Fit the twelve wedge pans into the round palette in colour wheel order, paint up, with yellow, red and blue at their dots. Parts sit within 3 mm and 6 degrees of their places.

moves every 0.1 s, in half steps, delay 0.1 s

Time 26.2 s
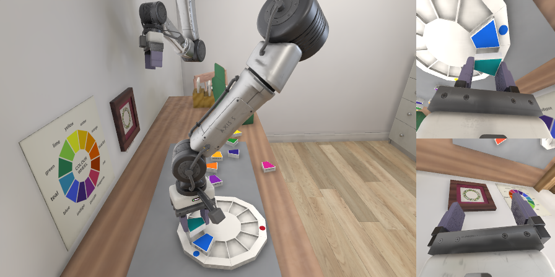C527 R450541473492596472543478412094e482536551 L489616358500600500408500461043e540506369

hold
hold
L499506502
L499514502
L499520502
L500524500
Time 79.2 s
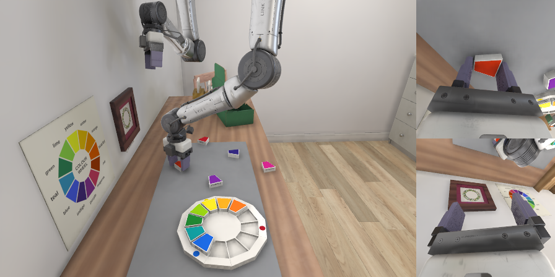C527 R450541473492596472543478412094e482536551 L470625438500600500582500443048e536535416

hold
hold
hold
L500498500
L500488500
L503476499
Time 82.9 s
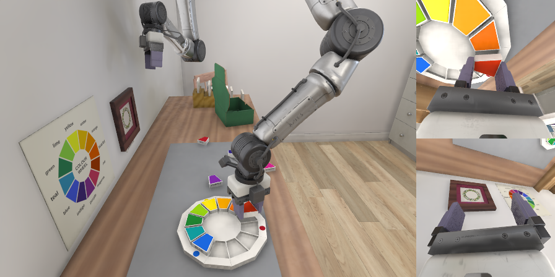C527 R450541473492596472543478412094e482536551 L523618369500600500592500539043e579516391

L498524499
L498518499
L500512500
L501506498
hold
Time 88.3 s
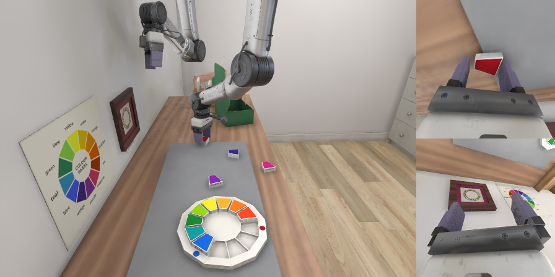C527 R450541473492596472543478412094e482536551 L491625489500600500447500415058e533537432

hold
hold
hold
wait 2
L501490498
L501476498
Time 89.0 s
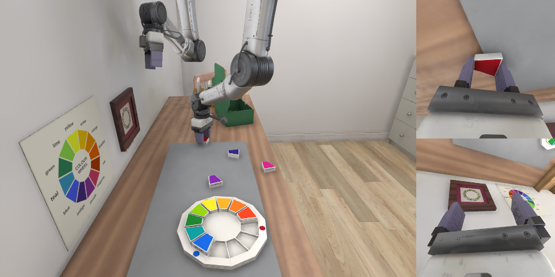C527 R450541473492596472543478412094e482536551 L491625489500600500447500415043e533537433

L499458497e506498473
L501446491500496500500e508498466
L507452472500486500500
L516468449500478500500
L521484424500468500500
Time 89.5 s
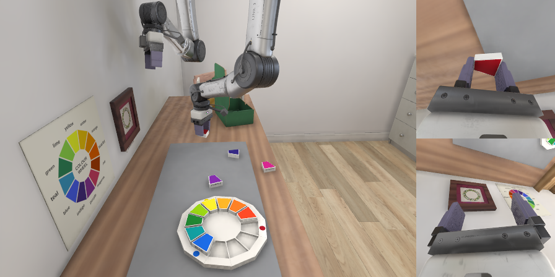C527 R450541473492596472543478412094e482536551 L492614486500600500451500413043e536537425

L524494407500458500500
L526500399500454500500
L527500398500456500500e556476440
L525500397500456500500e552472442
L523500396500454500500e552472447
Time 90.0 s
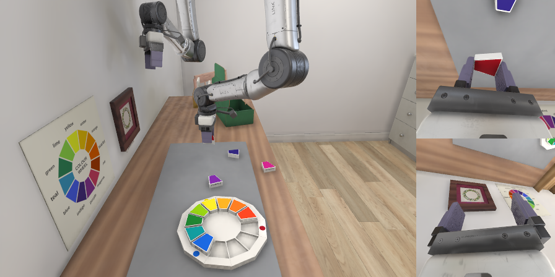C527 R450541473492596472543478412094e482536551 L498612462500600500486500401043e551533409

L526502399500454500500e550472453
L528502400500456500500e548470456
L526500399500456500500e545468459
L525500397500454500500e541466461
L525500397500454500500e537466464
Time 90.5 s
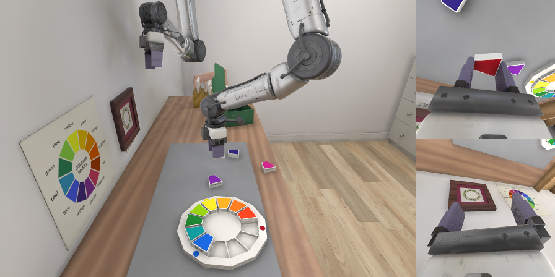C527 R450541473492596472543478412094e482536551 L505612434500600500529500404043e565524396

L525500397498456499500e533466466
L526500399498456499500e530468469
L526502399500456500500e526468471
L527502398500456500500e523470472
L527500398500454500500e519470474
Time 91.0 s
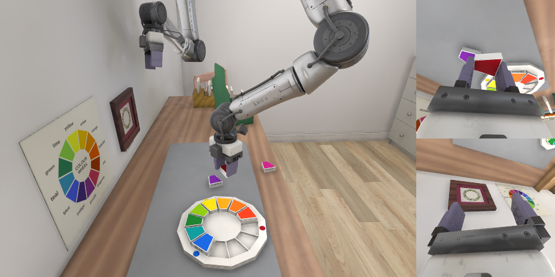C527 R450541473492596472543478412094e482536551 L512612406500600500567500426043e574515387

L526500399500454500500
L524500398500456500500
L525500397498456499500
L526498399498456499500
L524500410499460502500
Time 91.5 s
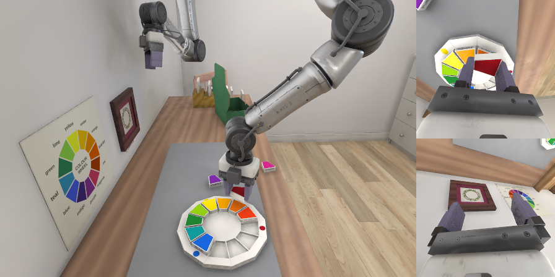C527 R450541473492596472543478412094e482536551 L519612377500600500592500461043e577508381

L519502423499466502500
L513508450500478500500
L505514475500488500500
L501518491
L501516498
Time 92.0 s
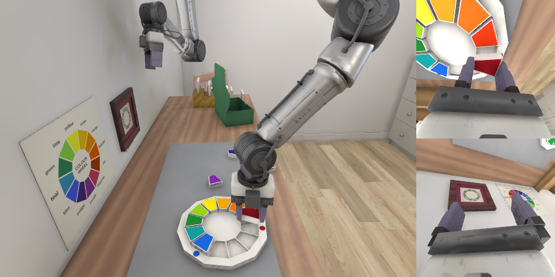C527 R450541473492596472543478412094e482536551 L524613360500600500599500487043e576507379

L499512502
L499506502
L500502500
hold
hold
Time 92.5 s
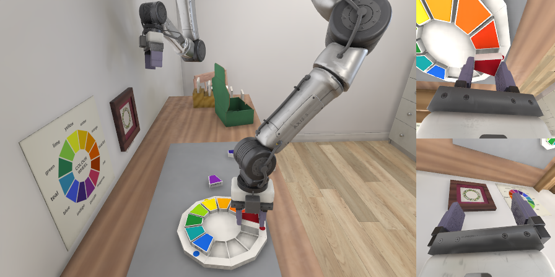C527 R450541473492596472543478412094e482536551 L524616360500600500599500487043e575509380

hold
L500506500
L501514498
L500522500
L500526500
L500522500
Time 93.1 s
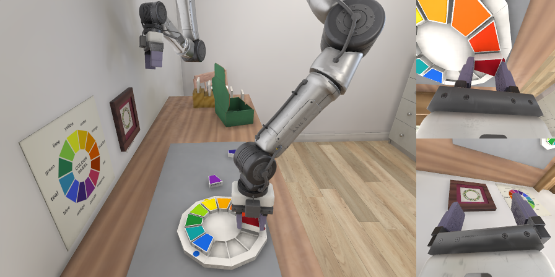C527 R450541473492596472543478412094e482536551 L524620360500600500599500487043e573511381

L500518500
L500512500
L500506500
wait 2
L502504501501500498515
hold
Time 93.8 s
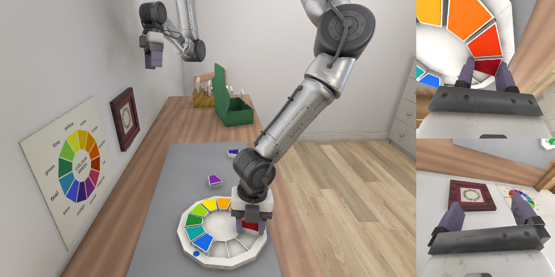C527 R450541473492596472543478412094e482536551 L524623359499600500599500487043e570513383

hold
hold
hold
hold
L500494500
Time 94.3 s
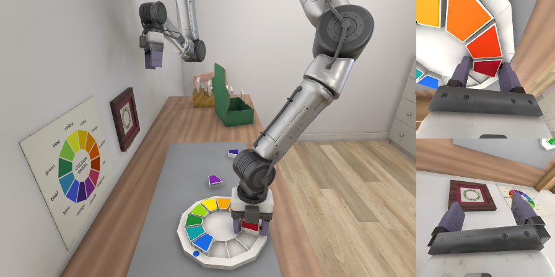C527 R450541473492596472543478412094e482536551 L524623360500600500599500487058e570514383

L500486500
L500476500
L502464504500502500500e525472480
L506462517500508500500
L515468539500518500500
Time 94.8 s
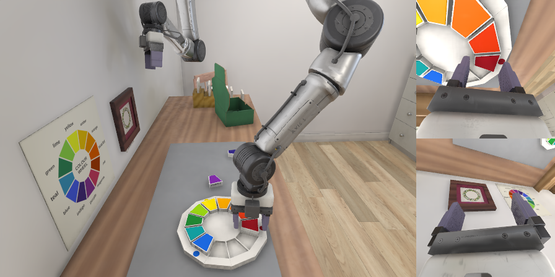C527 R450541473492596472543478412094e482536551 L524618360500600500599500487058e573510381

L524482567500530500500
L531492590500540500500
L536498602500546500500
L537500604502548501500
L536500606502548501500
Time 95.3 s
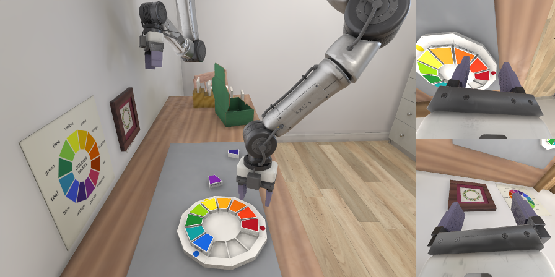C527 R450541473492596472543478412094e482536551 L531613379500600500590500457058e583505381

L536500606500548500500
L536502606500548500500
L537502604500548500500
L537500604500548500500
L536500606500548500500e512512528
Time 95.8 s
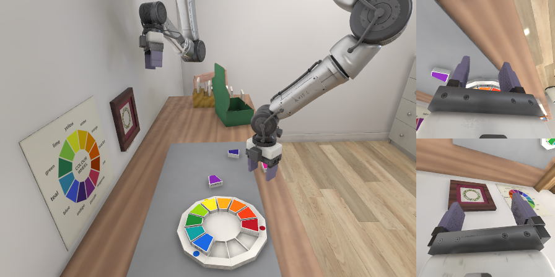C527 R450541473492596472543478412094e482536551 L541613408500600500562500421058e591506388

L534506601500546500500
L531512587500540500500
L524516567500530500500
L515520539501518498500
L505516515
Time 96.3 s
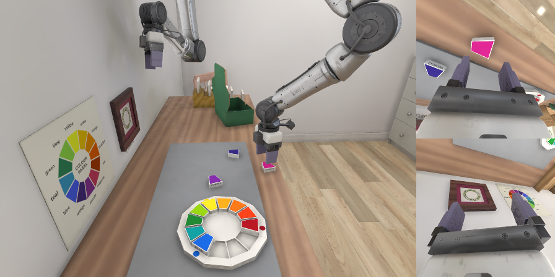C527 R450541473492596472543478412094e482536551 L549616433500600500527500404058e593510397

L501510503
L502504501500500500500
L500502500
hold
hold
hold
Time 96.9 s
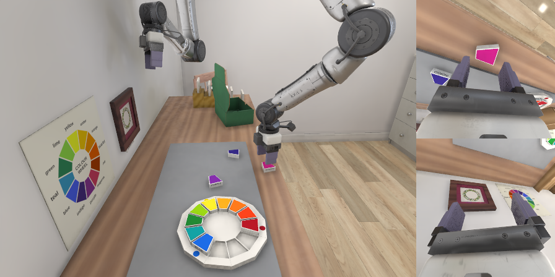C527 R450541473492596472543478412094e482536551 L550618435500600500523500403058e592512399

L500512500
L500524500
L499534502
L499538502500500500490
L500528500
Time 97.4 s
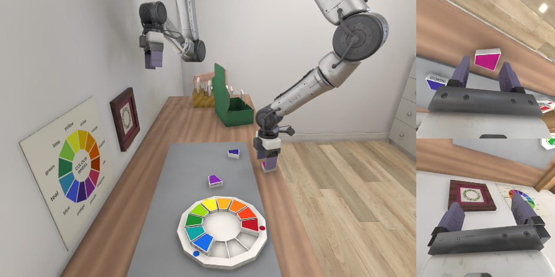C527 R450541473492596472543478412094e482536551 L550624435500600500523500403058e590515401

L498514499
hold
L500502500
L502500501500500500490
hold
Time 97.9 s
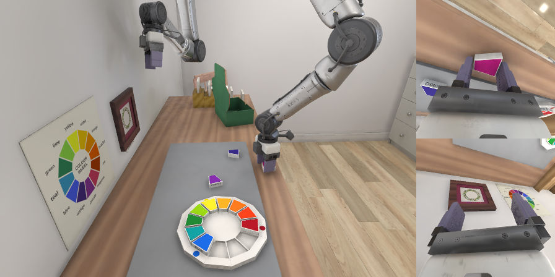C527 R450541473492596472543478412094e482536551 L550627435500600500523500403044e589517403

L500500500
hold
L498498499
L500488500
L500474500
L499456497
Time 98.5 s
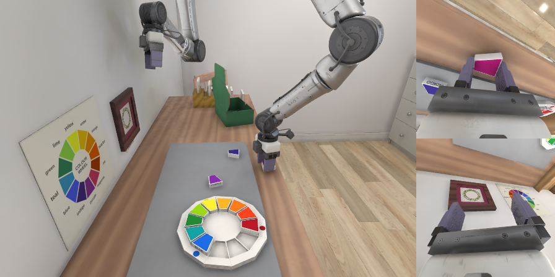C527 R450541473492596472543478412094e482536551 L550625435500600500523500403043e589516403

L496442491500498500500e516468465
L491446472500494500500
L483458449500488500500
L472476424500482500500
L465488408502478501500
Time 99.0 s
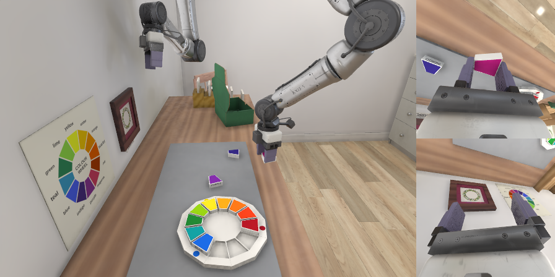C527 R450541473492596472543478412094e482536551 L547612427500600500530500405043e592508394

L463496400502478501500
L464500398500478500500
L462500397498476499500
L461500399500476500500
L464500398500476500500
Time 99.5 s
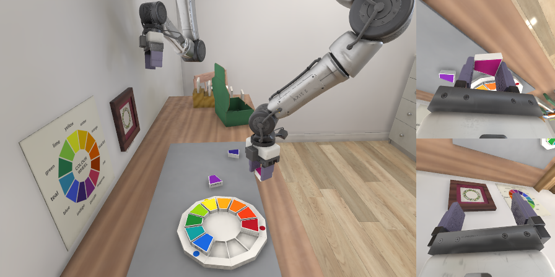C527 R450541473492596472543478412094e482536551 L537612400500600500550500414043e587503383

L464500398499476502500
L462500397497478501500
L461500399498478499500e462498474
L461500399500476500500
L463500400500476500500
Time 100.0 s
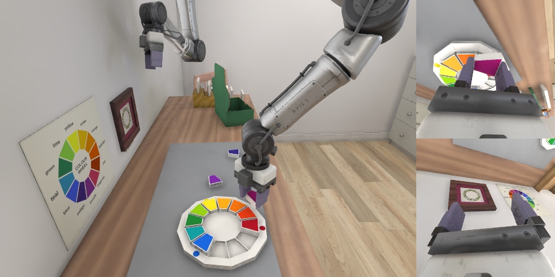C527 R450541473492596472543478412094e482536551 L527612372500600500568500427043e579502376

L469500410500480500500
L472500424500482500500
L482506451500488500500
L491514476500494500500
L498518492
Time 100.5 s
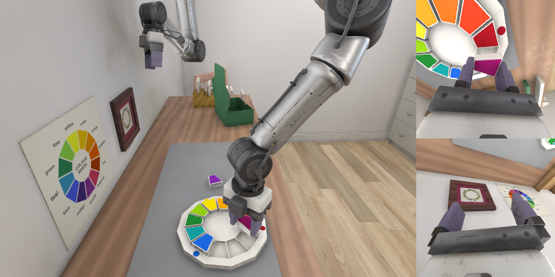C527 R450541473492596472543478412094e482536551 L520613352500600501579500439043e569504373

L499518497
L500512500
L500506500
L500502500
hold
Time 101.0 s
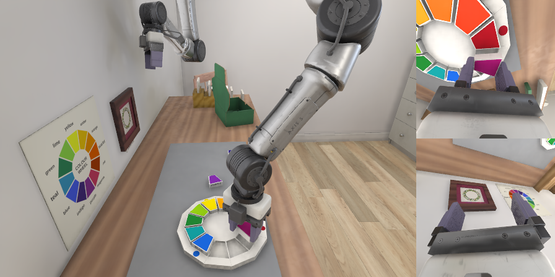C527 R450541473492596472543478412094e482536551 L519616351500600500579500439043e566507374

hold
L500506500
L498514499
L498522499
L498526499
L500524500
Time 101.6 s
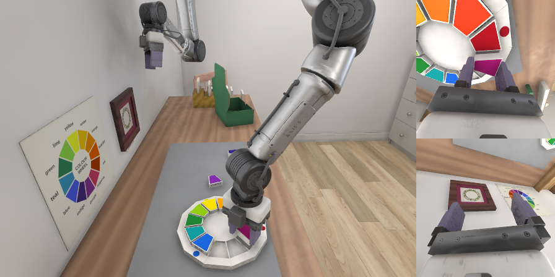C527 R450541473492596472543478412094e482536551 L519619351500600500579500439043e564509375

L500518500
L500512500
hold
L500504500
hold
hold
